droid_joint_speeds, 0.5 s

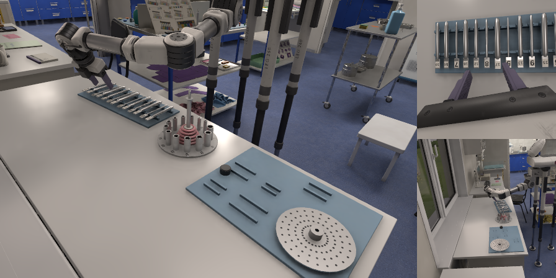R joints -24 77 88 88 73 95 95, 660 -233 107, -47 -16 -87, -33 94 0, 63. Torso joints 648. Base. Camera 1139 750 529, -64 -56 -53, -69 72 7

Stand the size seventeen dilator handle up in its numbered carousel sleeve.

[-0.02, -0.07, 0.02, 0.04, -0.08, 0.05, 0.06, 0.76, 0.000, 0.000, 0.000, 0.000]
